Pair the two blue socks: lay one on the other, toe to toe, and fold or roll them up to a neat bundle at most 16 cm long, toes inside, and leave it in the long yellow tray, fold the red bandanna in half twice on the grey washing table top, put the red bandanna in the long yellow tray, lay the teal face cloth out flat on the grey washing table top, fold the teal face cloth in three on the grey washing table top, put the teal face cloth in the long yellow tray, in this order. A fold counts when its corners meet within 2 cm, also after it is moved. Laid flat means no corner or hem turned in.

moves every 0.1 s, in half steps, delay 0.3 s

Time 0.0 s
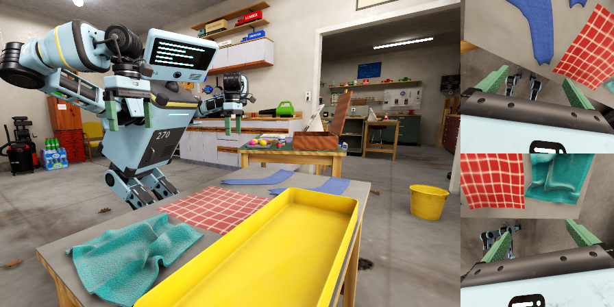C512 R433509397500600499464499407110e357465407 L503523488500600500464500407110e509480563

hold
B503499500
B512498499
B525496498
B537495497
B547493497
B554491496
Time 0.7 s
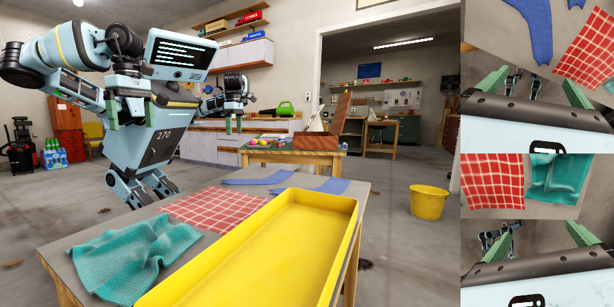C512 R435509396501600499463499407110e359465406 L504523486500600500463500407110e510480562

B559490495
B563490495
B564490495
B561491496
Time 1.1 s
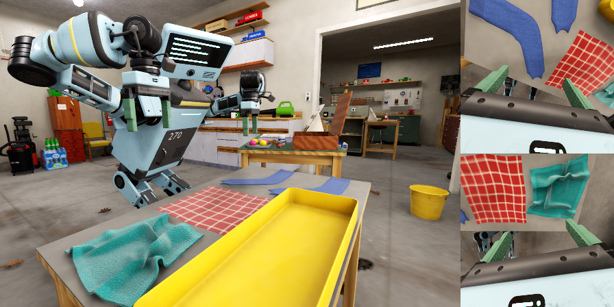C512 R450509386500600499463499407110e374465397 L520523476500600500463500407110e527480551

B557491496
B550492496
B541494497
B531495498
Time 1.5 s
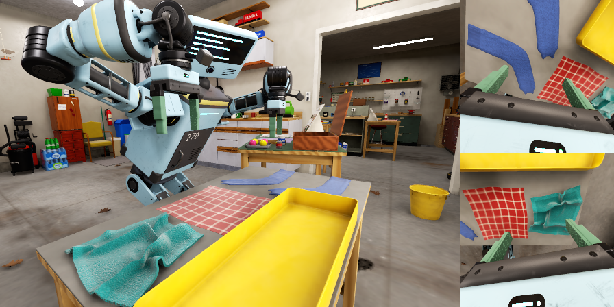C512 R474509369500600499461499408110e396465383 L546523458500600500461500408110e551480535

B520497498
B508499499
hold
hold
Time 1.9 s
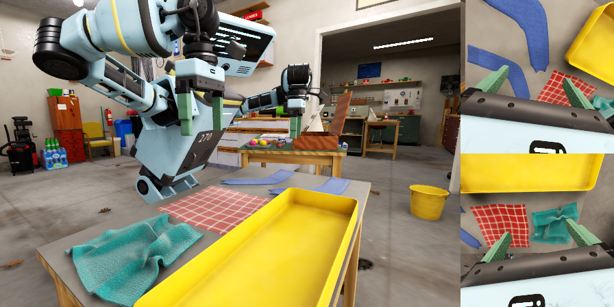C512 R488509360500600499460499408110e411465373 L560524448500600500460500408110e568480524

L513506508500502500493 B501500500
L534514517500504500475
L558524532500506502500
L575532545498508502470
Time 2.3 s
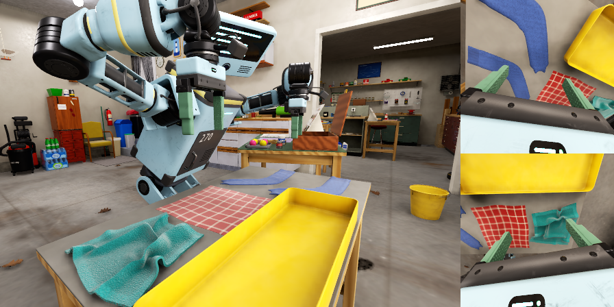C512 R487509360500600499460499408110e412465372 L560523448500600500460500408110e569480523

L586538550498510500500
L590544553498510500476e521522553
L592550551498510500500
L590552551498510500481
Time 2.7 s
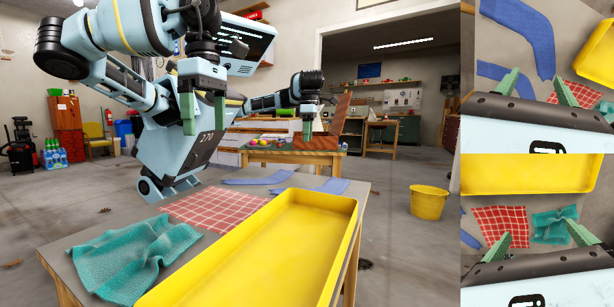C512 R488509359500600499460499408110e413465372 L574529455499600499455499410066e574484530

L586556550500510500500
L584558548498510500497
L582562548498510502500
L582564548498510500500
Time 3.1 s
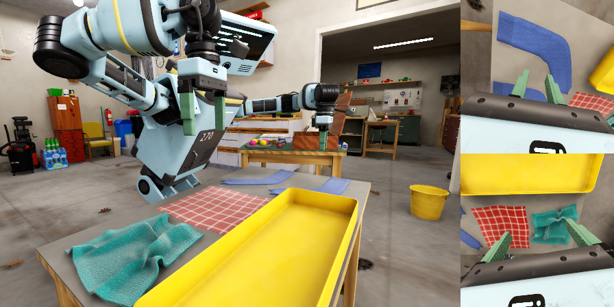C512 R488509359500600499460499408110e412465372 L593540467499600498449498414034e577490542

L578564545498508500500
L569560540498508500500e503522505
L550544529
L532524519500504498500
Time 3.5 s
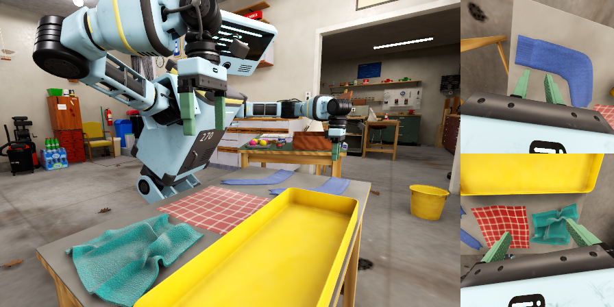C512 R488509359500600499460499408110e412465372 L611554478498600497442496418031e578498548

L517512508
L508508503
L502502500
hold
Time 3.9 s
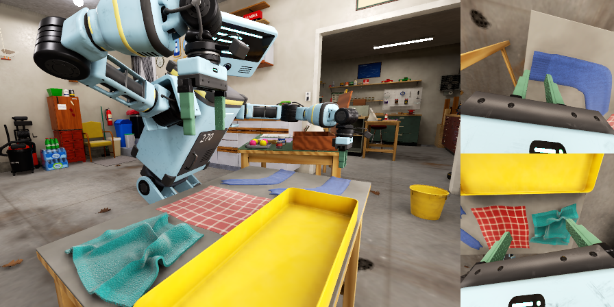C512 R488509359500600499460499408110e413465372 L621562484497600497439496421031e579502549

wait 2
R500504500
R502510500504498499500
R502518502506496497500
R504524503507496495500
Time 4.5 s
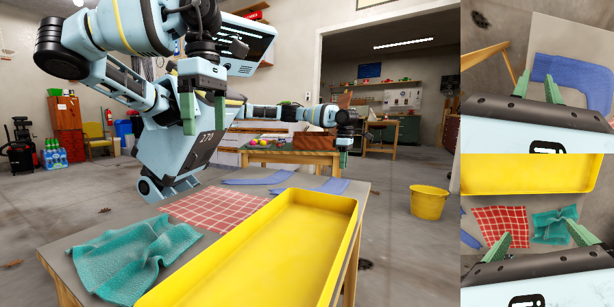C512 R488509359500600499460499408110e413465372 L621563484498600497439496421031e579502548

R507530505509494493500e496540487
R513536510511492493500e502550482
R518542515513490492500e504554482
R524548519516486490500e506560483
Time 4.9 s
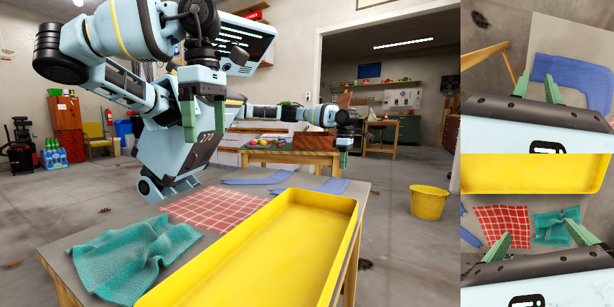C512 R489513360502600503462504408110e412469371 L621563484498600497439496421031e579502548

R531550526516482490500e517566480
R540552534516480488500e525570479
R550552543516478488500
R559548555516472488500
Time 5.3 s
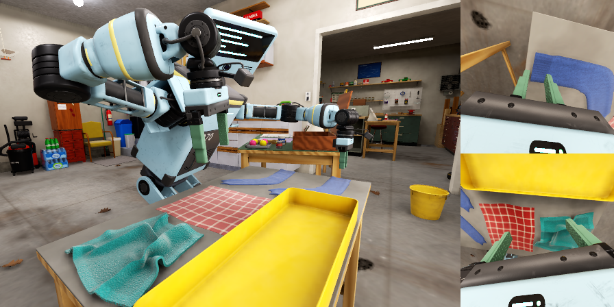C512 R492522363508599513470515406110e413481367 L621563484498600497439496421031e579502548

R566546566514468488500e559568482
R572540577512464486500e564560487
R577530585510462485500e576552488
R576526595510458485500e588546492
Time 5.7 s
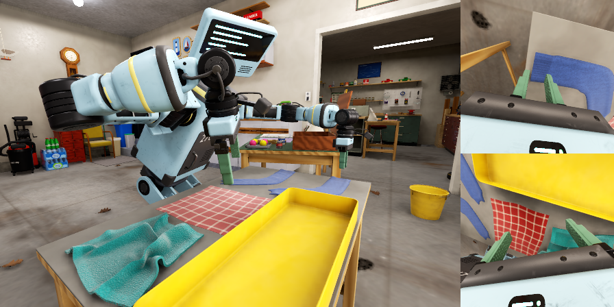C512 R503533372512595527489528405110e421497363 L621563484498600497439496421031e579502548

R577516602506454485500e597538497
R572508609502452486500e605528503
R565504614498452486500e608514509
R557500613494450485500e611502516
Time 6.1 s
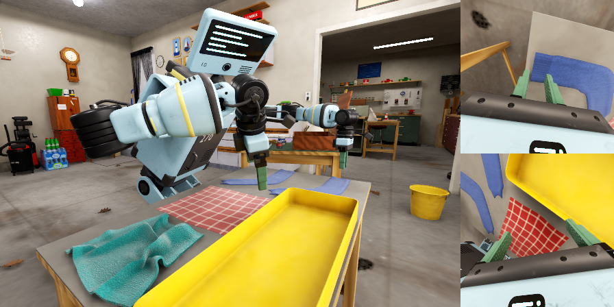C512 R519540390512591539520536409110e438509360 L621563484498600497439496421031e579502548

R549496612490450486500e608490519
R539496608488450486500e606480525
R530494603486452488500e601470530
R521496594483454490500e594460535
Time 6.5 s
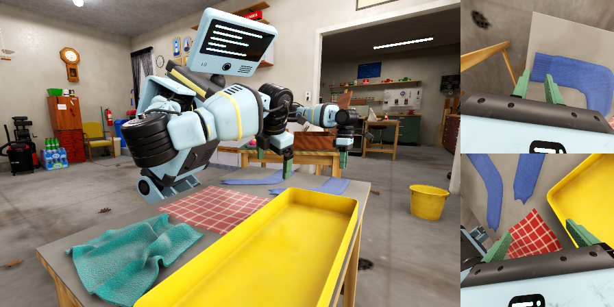C512 R533541415507591541555531423110e462513362 L622563484498600497439496421031e578502548

R514498585481456489500e587456540
R508500576481458489500e575454541
R503504565481462491500e567454542
R503504553479466491500e559452543
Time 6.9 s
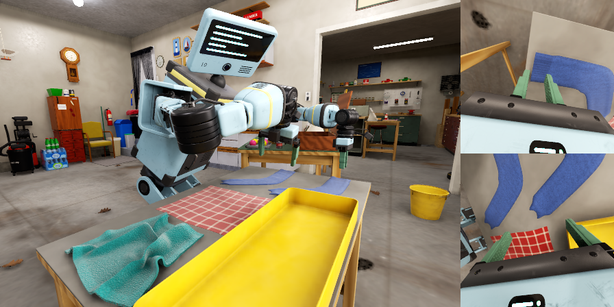C512 R540541438501595532582517446110e484507369 L621563484498600497439496421031e579502548

R500506542479468493500e549456539
R497506534481472493500e541456540
R496508526482478496500e532466533
R499504520486482496500e524468528
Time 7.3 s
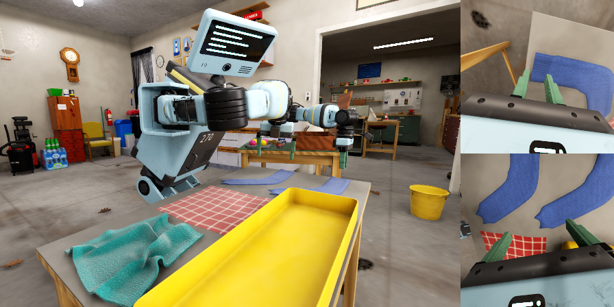C512 R541541452501599517595505470110e499496379 L621563484498600497439496421031e579502548

R498506514488486496500e517474521
R499502510490490497500e514480518
R499502506494492499500e509488511
hold
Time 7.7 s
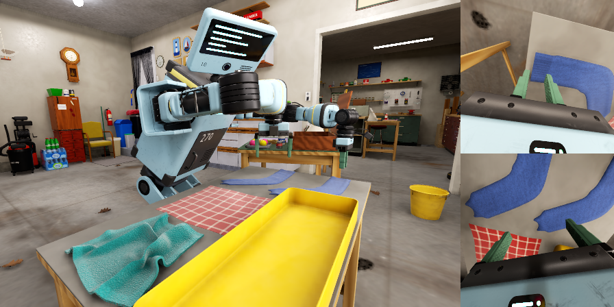C512 R540543458503600504599498488110e507488386 L621563484498600497439496421031e578502548

hold
hold
R499508492500500500475
R501518480500500500460
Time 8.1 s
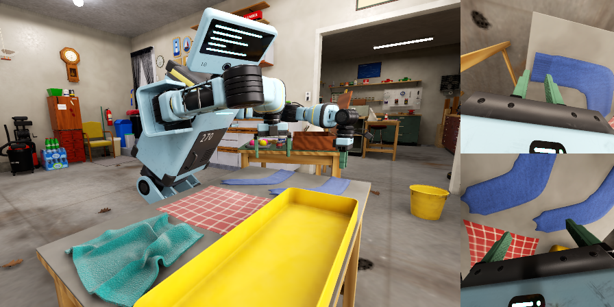C512 R540543460504600500600496494110e509485389 L621563484498600497439496421031e578502548

R501538466500500500460
R500554458500502500460
R500566460500500500460
R500566468500500498473
